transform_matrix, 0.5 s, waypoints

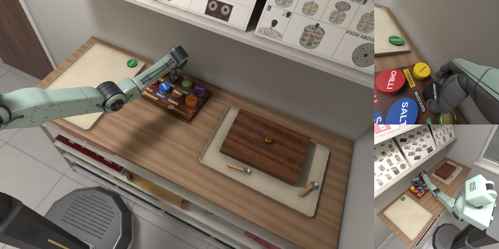R 796 -253 68, -2 0 -100, 93 37 -2, 55, tips 21 18 149, 31 92 150, 8 93 150, -13 52 68. Base. Camera -111 -641 1075, 53 17 -83, 38 -92 5
matrix: -0.370 0.929 -0.020 0.796 0.929 0.370 0.001 -0.253 0.008 -0.018 -1.000 0.068; gripper: 0.055; thumb: 0.021 0.018 0.149; index: 0.031 0.092 0.150; middle: 0.008 0.093 0.150; ring: -0.013 0.052 0.068
base: 0.000 0.000 0.000

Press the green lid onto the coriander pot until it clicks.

matrix: -0.345 0.938 -0.018 0.797 0.938 0.346 0.001 -0.246 0.007 -0.017 -1.000 0.137; gripper: 0.065; thumb: 0.020 0.014 0.149; index: 0.031 0.098 0.150; middle: 0.008 0.098 0.150; ring: -0.013 0.049 0.079
